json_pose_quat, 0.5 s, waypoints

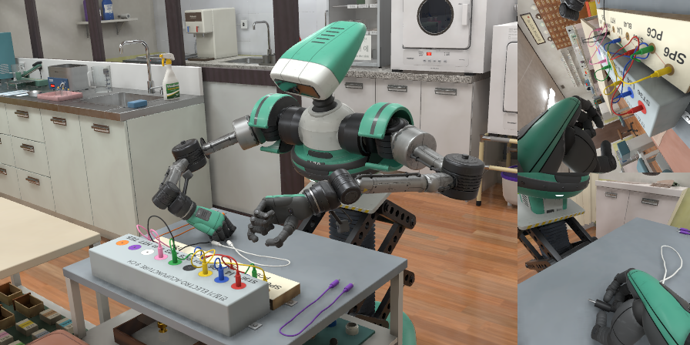R 414 -168 -4, -50 -17 -85, -33 94 0, 8, tips 18 30 106, 18 63 107, 6 43 74, -10 40 66, -21 39 60. L 705 247 174, 90 0 -43, 0 100 1, 12, tips 17 -28 106, 17 -66 108, 6 -43 74, -10 -40 66, -22 -40 59. Base. Camera 1573 1043 676, -71 -64 -28, -66 75 -5
{"right": {"position": [0.414, -0.168, -0.004], "rotation": [0.273, 0.162, -0.947, 0.045], "gripper": 0.008, "thumb": [0.018, 0.030, 0.106], "index": [0.018, 0.063, 0.107], "middle": [0.006, 0.043, 0.074], "ring": [-0.010, 0.040, 0.066], "little": [-0.021, 0.039, 0.060]}, "left": {"position": [0.705, 0.247, 0.174], "rotation": [0.535, 0.000, 0.845, 0.003], "gripper": 0.012, "thumb": [0.017, -0.028, 0.106], "index": [0.017, -0.066, 0.108], "middle": [0.006, -0.043, 0.074], "ring": [-0.010, -0.040, 0.066], "little": [-0.022, -0.040, 0.059]}, "base": [0.000, 0.000, 0.000]}

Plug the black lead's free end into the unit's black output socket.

{"right": {"position": [0.414, -0.168, -0.008], "rotation": [0.275, 0.161, -0.947, 0.046], "gripper": 0.000, "thumb": [0.018, 0.036, 0.106], "index": [0.019, 0.056, 0.108], "middle": [0.006, 0.043, 0.075]}, "left": {"position": [0.706, 0.247, 0.174], "index": [0.017, -0.065, 0.108], "middle": [0.006, -0.044, 0.074], "ring": [-0.010, -0.041, 0.065], "little": [-0.021, -0.040, 0.058]}}
